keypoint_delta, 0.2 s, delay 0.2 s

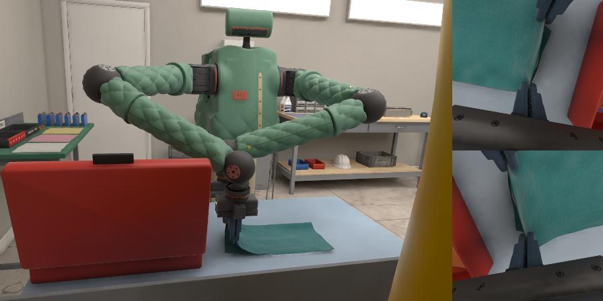R 41 451 878, -1 100 7, 98 -1 18, 2. L 20 451 992, 4 98 -19, -98 0 -18, 3. Base. Camera 504, 1 22 97, 100 -4 0

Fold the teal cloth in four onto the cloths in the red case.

R500496500503501500495501498 L500497500503499500494499498 B500500500
